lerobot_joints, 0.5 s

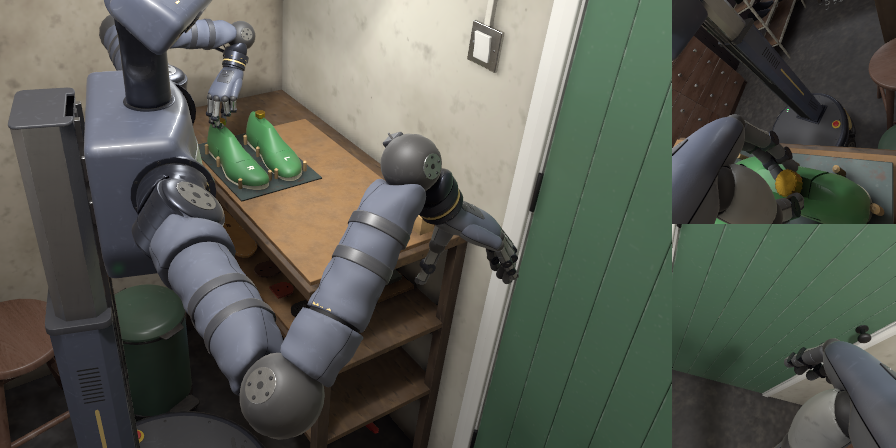R joints 58 76 -19 119 -101 98 -147, 449 -376 321, 0 0 -100, 100 0 0, 96, tips 15 -12 123, 21 106 124, 4 106 125, -13 107 122, -28 104 102. L joints 82 104 -92 89 117 -108 -138, 228 570 114, 0 0 -100, 57 82 0, 19, tips 16 -30 124, 24 -63 126, 6 -63 125, -10 -43 56, -22 -42 51. Torso joints 712. Base. Camera 42 -1061 925, 25 78 -57, 96 -27 5
{"right_j1.pos": 57.8, "right_j2.pos": 75.8, "right_j3.pos": -19.3, "right_j4.pos": 119.1, "right_j5.pos": -100.7, "right_j6.pos": 98.2, "right_j7.pos": -146.8, "right_grip.pos": 100, "right_thumb_x.pos": 14.9, "right_thumb_y.pos": -12.1, "right_thumb_z.pos": 123.1, "right_index_x.pos": 21.1, "right_index_y.pos": 105.7, "right_index_z.pos": 124.2, "right_middle_x.pos": 3.9, "right_middle_y.pos": 106.3, "right_middle_z.pos": 125.3, "right_ring_x.pos": -12.5, "right_ring_y.pos": 106.7, "right_ring_z.pos": 121.6, "right_little_x.pos": -28.2, "right_little_y.pos": 104.4, "right_little_z.pos": 102.2, "left_j1.pos": 81.7, "left_j2.pos": 104.3, "left_j3.pos": -91.7, "left_j4.pos": 89.4, "left_j5.pos": 116.7, "left_j6.pos": -108.3, "left_j7.pos": -137.8, "left_grip.pos": 19, "left_thumb_x.pos": 15.6, "left_thumb_y.pos": -29.6, "left_thumb_z.pos": 124.0, "left_index_x.pos": 24.0, "left_index_y.pos": -63.2, "left_index_z.pos": 125.6, "left_middle_x.pos": 6.1, "left_middle_y.pos": -63.3, "left_middle_z.pos": 124.9, "left_ring_x.pos": -9.9, "left_ring_y.pos": -43.1, "left_ring_z.pos": 55.8, "left_little_x.pos": -21.8, "left_little_y.pos": -42.1, "left_little_z.pos": 50.8, "t1.pos": 712.5, "forward.pos": 0.0, "left.pos": 0.0, "turn_left.pos": 0.0}

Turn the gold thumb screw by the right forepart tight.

{"right_j1.pos": 57.7, "right_j2.pos": 75.9, "right_j3.pos": -19.2, "right_j4.pos": 119.1, "right_j5.pos": -100.7, "right_j6.pos": 98.1, "right_j7.pos": -146.8, "right_grip.pos": 100, "right_thumb_x.pos": 14.9, "right_thumb_y.pos": -12.0, "right_thumb_z.pos": 123.1, "right_index_x.pos": 21.1, "right_index_y.pos": 105.6, "right_index_z.pos": 124.2, "right_middle_x.pos": 3.9, "right_middle_y.pos": 106.3, "right_middle_z.pos": 125.3, "right_ring_x.pos": -12.6, "right_ring_y.pos": 106.7, "right_ring_z.pos": 121.6, "right_little_x.pos": -28.2, "right_little_y.pos": 104.3, "right_little_z.pos": 102.2, "left_j1.pos": 81.2, "left_j2.pos": 104.9, "left_j3.pos": -91.5, "left_j4.pos": 89.2, "left_j5.pos": 118.2, "left_j6.pos": -107.1, "left_j7.pos": -134.9, "left_grip.pos": 29, "left_thumb_x.pos": 15.6, "left_thumb_y.pos": -25.2, "left_thumb_z.pos": 124.4, "left_index_x.pos": 24.2, "left_index_y.pos": -68.0, "left_index_z.pos": 125.9, "left_middle_x.pos": 6.1, "left_middle_y.pos": -67.7, "left_middle_z.pos": 125.3, "left_ring_x.pos": -10.0, "left_ring_y.pos": -43.3, "left_ring_z.pos": 55.7, "left_little_x.pos": -21.1, "left_little_y.pos": -41.4, "left_little_z.pos": 51.4, "t1.pos": 712.5, "forward.pos": 0.0, "left.pos": 0.0, "turn_left.pos": 0.0}
